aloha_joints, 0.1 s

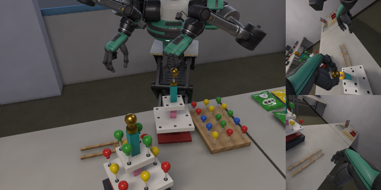R joints 132 44 -118 112 77 -88 111, 507 -189 323, 6 6 -100, 70 -71 0, 45, tips 15 17 125, 23 77 125, 7 77 125, -10 41 66, -22 39 59. L joints 81 31 -55 94 75 -84 4, 528 43 336, -1 5 -100, -62 78 4, 22, tips 15 -25 124, 24 -61 126, 6 -63 125, -10 -43 56, -22 -42 51. Torso joints 291. Base. Camera 1322 111 754, -80 -20 -56, -21 98 -6
[1.408, 0.545, -0.958, 1.645, 1.307, -1.463, 0.068, 0.23, 0.015, -0.025, 0.124, 0.024, -0.061, 0.126, 0.006, -0.063, 0.125, -0.010, -0.043, 0.056, -0.022, -0.042, 0.051, 2.297, 0.763, -2.058, 1.957, 1.348, -1.528, 1.939, 0.47, 0.015, 0.017, 0.125, 0.023, 0.077, 0.125, 0.007, 0.077, 0.125, -0.010, 0.041, 0.066, -0.022, 0.039, 0.059, 0.291, 0.000, 0.000, 0.000]

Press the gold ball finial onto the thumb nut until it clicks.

[1.405, 0.544, -0.965, 1.660, 1.276, -1.462, 0.142, 0.07, 0.017, -0.041, 0.120, 0.022, -0.052, 0.123, 0.006, -0.056, 0.122, -0.011, -0.043, 0.056, -0.022, -0.042, 0.051, 2.297, 0.763, -2.058, 1.957, 1.348, -1.528, 1.939, 0.47, 0.015, 0.017, 0.124, 0.024, 0.076, 0.126, 0.007, 0.077, 0.125, -0.010, 0.041, 0.065, -0.021, 0.039, 0.059, 0.291, 0.000, 0.000, 0.000]
